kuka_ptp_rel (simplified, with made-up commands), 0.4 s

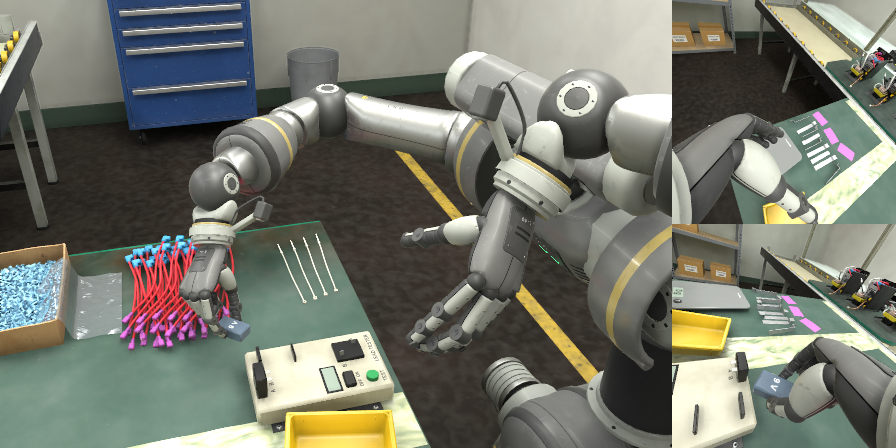R joints -41 129 84 97 114 -50 -1, 736 -112 103, -26 26 -93, 71 71 0, 12, tips 13 22 104, 13 56 105, 5 38 53, -9 34 48, -18 34 44. L joints 46 127 42 131 -75 77 -21, 603 207 364, 61 -48 -63, -25 -87 42, 81, tips 13 10 103, 18 -89 104, 3 -89 105, -11 -90 102, -24 -88 86. Torso joints 61. Camera 809 627 706, -26 -82 -51, -95 30 0

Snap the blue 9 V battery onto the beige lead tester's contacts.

R: PTP_REL {A1 -2.52, A2 2.16, A3 2.80, A4 -2.65, A5 7.86, A6 -8.31, A7 -17.10}
R: GRIP(0.0)
